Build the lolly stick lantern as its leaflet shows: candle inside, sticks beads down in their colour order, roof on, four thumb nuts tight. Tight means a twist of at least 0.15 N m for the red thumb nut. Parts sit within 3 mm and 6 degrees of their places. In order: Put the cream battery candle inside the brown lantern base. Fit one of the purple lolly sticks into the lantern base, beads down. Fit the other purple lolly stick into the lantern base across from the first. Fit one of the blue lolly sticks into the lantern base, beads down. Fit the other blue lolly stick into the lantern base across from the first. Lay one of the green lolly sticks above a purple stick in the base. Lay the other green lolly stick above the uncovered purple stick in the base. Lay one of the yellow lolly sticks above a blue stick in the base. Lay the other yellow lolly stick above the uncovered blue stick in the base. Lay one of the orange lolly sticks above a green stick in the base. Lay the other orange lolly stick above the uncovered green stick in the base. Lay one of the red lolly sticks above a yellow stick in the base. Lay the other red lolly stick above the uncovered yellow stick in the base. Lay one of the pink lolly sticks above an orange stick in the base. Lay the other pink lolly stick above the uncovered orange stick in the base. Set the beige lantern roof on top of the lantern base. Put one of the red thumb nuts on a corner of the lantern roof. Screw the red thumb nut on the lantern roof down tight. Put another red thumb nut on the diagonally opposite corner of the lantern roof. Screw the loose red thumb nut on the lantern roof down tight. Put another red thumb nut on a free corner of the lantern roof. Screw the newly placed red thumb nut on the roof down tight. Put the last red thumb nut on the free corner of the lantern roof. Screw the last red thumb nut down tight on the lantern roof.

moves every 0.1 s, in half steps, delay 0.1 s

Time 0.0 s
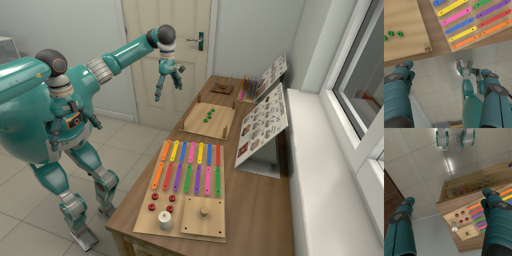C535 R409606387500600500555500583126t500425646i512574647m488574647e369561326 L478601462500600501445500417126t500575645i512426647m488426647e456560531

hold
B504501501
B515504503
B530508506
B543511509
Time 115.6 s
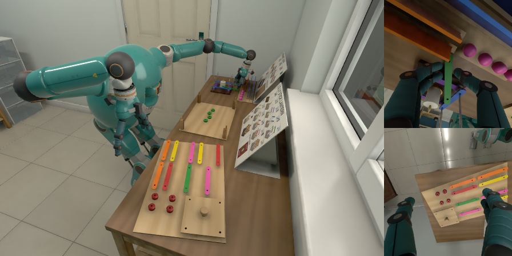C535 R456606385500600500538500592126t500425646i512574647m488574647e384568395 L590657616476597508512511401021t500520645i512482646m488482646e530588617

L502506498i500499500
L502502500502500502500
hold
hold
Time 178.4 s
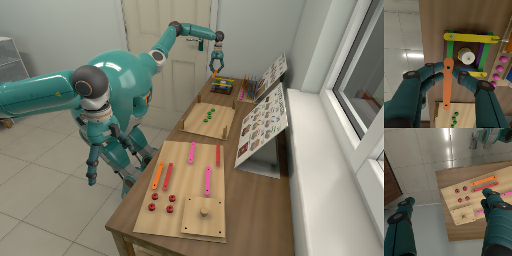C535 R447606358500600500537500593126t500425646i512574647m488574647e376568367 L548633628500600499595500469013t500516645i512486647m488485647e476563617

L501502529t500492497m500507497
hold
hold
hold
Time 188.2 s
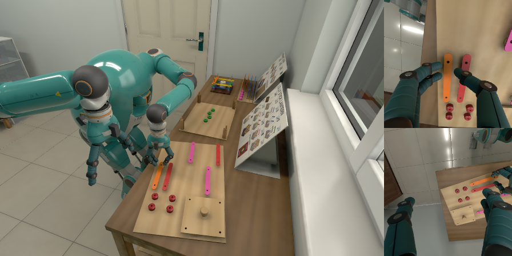C535 R447606358500600500537500593126t500425646i512574647m488574647e376568367 L471658410500600500599500489022t500520646i512481647m488481646e498597480

L500528500i500506500m500505500
L502516500t500495500
Li500501500m500505500
Lt500497498i500503498m500502499
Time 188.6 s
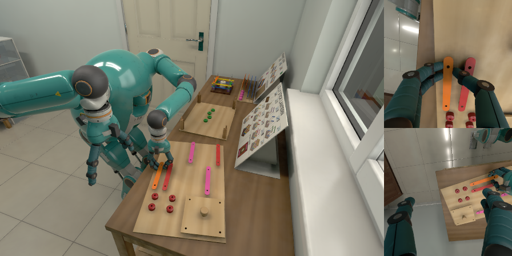C535 R447606358500600500537500593126t500425646i512574647m488574647e376568367 L472663410500600500599500489015t500517646i512484647m488484647e498600480

Lt500493497i500505498m500504498
Lt500491496i500508497m500506497
hold
hold
L500484500
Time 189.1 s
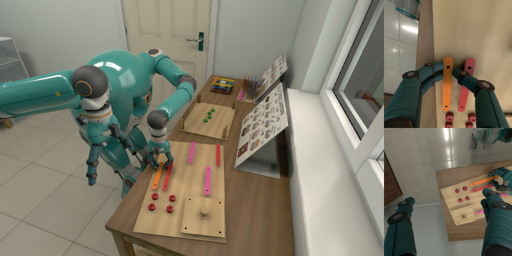C535 R447606358500600500537500593126t500425646i512574647m488574647e376568367 L472664410500600500599500489014t500516645i512485647m488485646e498600480

L500466502
L506442513
L513428527
L522426545
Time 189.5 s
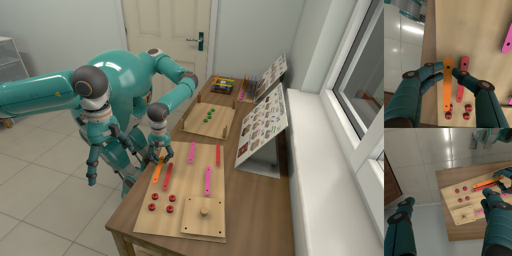C535 R447606358500600500537500593126t500425646i512574647m488574647e376568367 L473654412500600500599500489014t500516645i512485647m488485646e499597481

L528434558500502500500
L530438565
L529442563502502500500
L522456547
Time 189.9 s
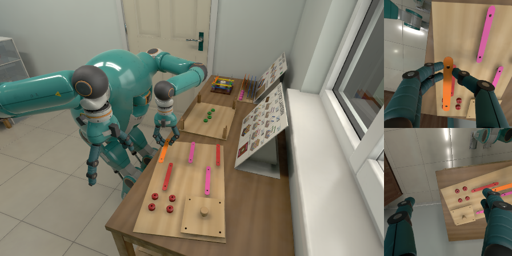C535 R447606358500600500537500593126t500425646i512574647m488574647e376568367 L479639424500600499599500488014t500516645i512485647m488485646e510589490

L515470529
L508486514
hold
hold
